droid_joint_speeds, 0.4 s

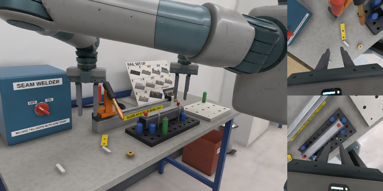R joints 93 32 -96 129 -91 84 -32, 445 -97 163, 0 1 -100, -77 -64 0, 34. L joints 108 60 -117 114 93 -76 14, 536 359 157, 0 0 -100, -62 -79 0, 42. Torso joints 773. Base. Camera -98 726 444, 67 -69 -28, -71 -71 6

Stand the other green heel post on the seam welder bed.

[0.03, 0.60, -0.06, -0.03, 0.00, -0.01, -0.63, 0.73, -0.01, 0.00, 0.00, 0.00, 0.00, 0.00, 0.00, 0.67, 0.002, 0.000, 0.000, 0.000]
